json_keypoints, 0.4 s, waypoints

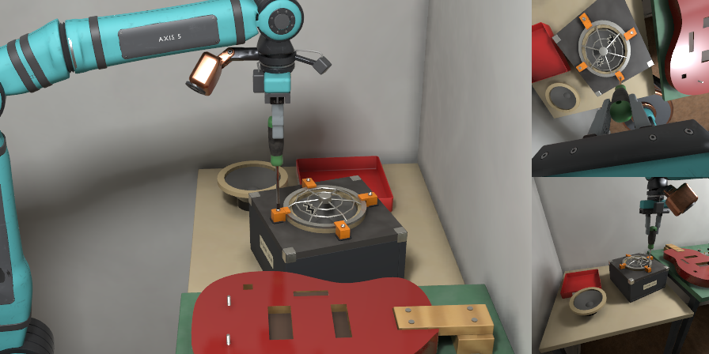R 555 -233 1105, 0 1 -100, -60 -80 0, 31. Base. Camera -357 -1456 1814, 52 72 -47, 81 -59 -2
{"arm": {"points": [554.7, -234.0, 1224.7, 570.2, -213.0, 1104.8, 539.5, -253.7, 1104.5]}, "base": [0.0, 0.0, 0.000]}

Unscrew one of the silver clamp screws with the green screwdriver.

{"arm": {"points": [555.7, -233.3, 1229.2, 563.9, -228.0, 1109.2, 546.7, -238.3, 1109.3]}, "base": [0.1, 0.1, 0.000]}
